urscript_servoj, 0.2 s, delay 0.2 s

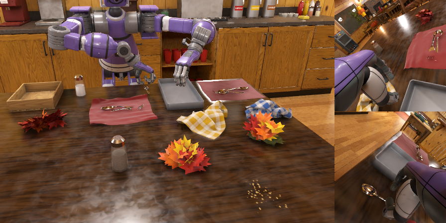R joints 122 17 -102 109 83 -41 0, 386 131 785, 1 0 -100, -7 100 0, 8, tips 17 30 106, 18 64 108, 6 43 74, -10 41 66. L joints 121 60 -84 83 108 -51 -30, 627 263 879, 9 -10 -99, -70 70 -14, 31, tips 15 -23 124, 21 -69 125, 4 -70 125, -13 -70 122. Torso joints 293. Base. Camera 1669 21 1258, -89 15 -44, 17 99 0
servoj([2.1370, 0.2955, -1.7859, 1.9111, 1.4506, -0.7209, -0.0051]) # right
rq_move(233) # right
set_thumb([0.017, 0.030, 0.106]) # right
set_index([0.018, 0.064, 0.108]) # right
set_middle([0.006, 0.043, 0.074]) # right
set_ring([-0.010, 0.041, 0.066]) # right
servoj([2.1064, 1.0509, -1.4693, 1.4444, 1.8894, -0.8937, -0.5163]) # left
rq_move(172) # left
set_thumb([0.015, -0.023, 0.124]) # left
set_index([0.021, -0.069, 0.125]) # left
set_middle([0.004, -0.070, 0.125]) # left
set_ring([-0.013, -0.070, 0.122]) # left
set_torso([0.293])
set_base([0.000, 0.000, 0.0000])

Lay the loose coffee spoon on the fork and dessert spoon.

servoj([2.1260, 0.2768, -1.7836, 1.8963, 1.4780, -0.7233, -0.0614]) # right
rq_move(234) # right
set_thumb([0.017, 0.031, 0.106]) # right
set_index([0.018, 0.063, 0.108]) # right
servoj([2.1073, 1.0546, -1.4705, 1.4493, 1.8838, -0.8908, -0.5073]) # left
set_base([0.000, 0.000, -0.0002])
